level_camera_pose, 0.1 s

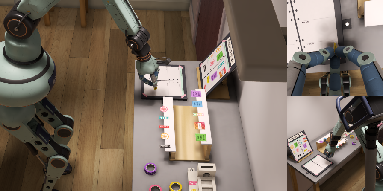R 90 1383 1472, 28 96 3, -58 20 -79, 2, tips 0 -9 146, 8 4 147, -7 4 146. Base. Camera 1467, 3 70 71, 100 -4 0
R522846618528596503442520421002t500500500i500500500m500500500 B500500500

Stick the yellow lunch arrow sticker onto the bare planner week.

R523847620521598501433515427000t500501500i496498498m502499499
